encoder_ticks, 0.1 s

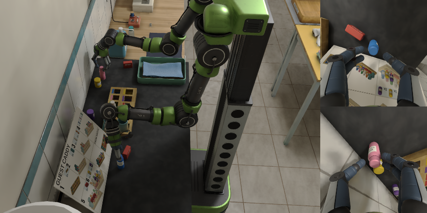R joints 10 18 76 -1 -52 -163, 649 -299 94, 7 16 -98, -92 39 0, 38, tips 0 -28 146, 12 27 147, -12 27 146. L joints 8 4 99 -41 -108 -97, 448 340 125, -9 -2 -100, -25 97 0, 43, tips 0 31 145, 12 -29 147, -12 -29 146. Torso joints 817. Base. Camera 234 1195 1416, 2 -67 -74, -100 -5 2
2163,2249,2909,2040,1453,188,38,0,-28,146,12,27,147,-12,27,146,2138,2095,3174,1576,818,946,43,0,31,145,12,-29,147,-12,-29,146,817,0,0,2048

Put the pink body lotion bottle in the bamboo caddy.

2163,2249,2909,2040,1453,188,30,0,-23,146,12,22,147,-12,23,146,2138,2095,3174,1576,818,946,43,0,30,145,12,-29,147,-12,-29,146,817,0,0,2048
